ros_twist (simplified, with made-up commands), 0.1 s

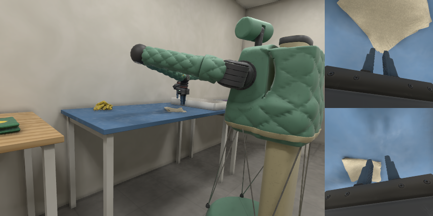R 795 -185 901, -15 20 -97, -34 -93 -14, 29. L 618 -31 873, 1 0 -100, 10 -99 0, 19. Base. Camera -354 1129 1040, 72 -68 -14, -69 -73 4

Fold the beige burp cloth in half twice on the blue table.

right_twist: {linear: {x: -0.004, y: 0.027, z: -0.008}, angular: {x: 0.00, y: 0.00, z: 0.00}}
right_gripper: {position: 0.029}
left_twist: {linear: {x: 0.011, y: 0.012, z: 0.006}, angular: {x: 0.01, y: 0.01, z: -0.11}}
left_gripper: {position: 0.019}
cmd_vel: {linear: {x: 0.000, y: 0.000}, angular: {z: 0.00}}
